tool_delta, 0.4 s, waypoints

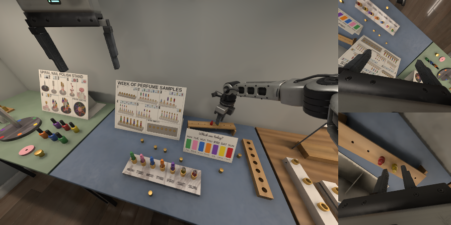R 293 459 470, 1 100 0, 75 0 66, 32. L -190 86 280, 0 100 0, -99 0 -16, 110. Base. Camera 548, 0 64 77, 100 0 0

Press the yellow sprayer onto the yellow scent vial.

R501500520500500500500 L500500500 B500500500
